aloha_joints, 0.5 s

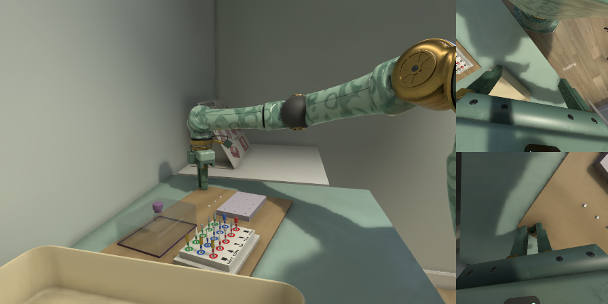R joints 25 73 -5 48 104 -103 -6, 349 -739 21, 0 0 -100, 0 100 0, 17. L joints 134 13 -81 119 -88 107 -106, 285 1 319, 0 0 -100, 0 100 0, 110. Torso joints 249. Base. Camera 611 65 335, -39 -89 -24, -92 40 0
[2.342, 0.224, -1.408, 2.071, -1.542, 1.869, -1.853, 1.00, 0.436, 1.269, -0.081, 0.839, 1.809, -1.806, -0.105, 0.16, 0.249, 0.000, 0.000, 0.000]

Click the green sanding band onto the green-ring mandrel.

[2.342, 0.224, -1.408, 2.071, -1.542, 1.869, -1.853, 1.00, 0.431, 1.270, -0.079, 0.842, 1.811, -1.805, -0.104, 0.00, 0.249, 0.000, 0.000, 0.000]
